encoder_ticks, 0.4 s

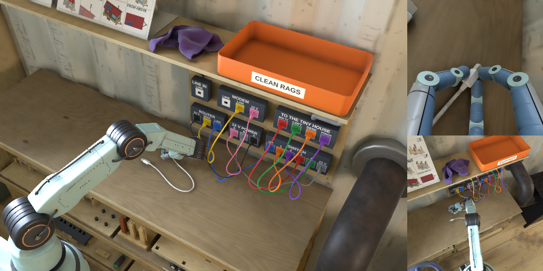R joints 19 59 69 -116 -68 122, 631 -15 18, 24 77 -59, 96 -11 25, 14, tips 0 -17 146, 12 7 145, -10 9 145. Torso joints 283. Base. Camera -338 -801 1298, 61 38 -70, 52 -85 0
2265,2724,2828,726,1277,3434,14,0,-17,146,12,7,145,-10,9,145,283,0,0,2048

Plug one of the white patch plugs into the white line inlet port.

2264,2727,2826,726,1277,3434,0,0,-10,143,7,4,142,-8,2,142,283,0,0,2048
